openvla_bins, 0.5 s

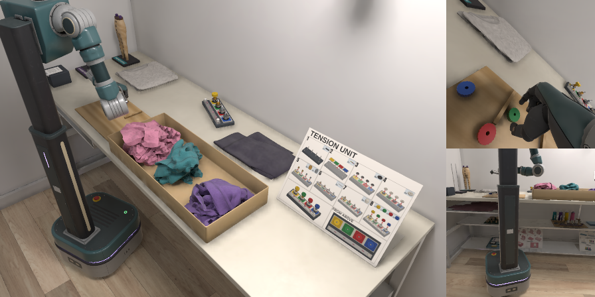R -537 -245 1957, 0 80 60, 69 -43 58, 27, tips 15 17 124, 15 76 126, 6 43 74, -10 41 66, -21 39 60. Base. Camera 1827, 0 -80 -60

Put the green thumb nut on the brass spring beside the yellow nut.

128 138 135 128 128 128 72 128 128 128 128 128 128 128 128 128 128 128 128 128 128 128 128 128 128
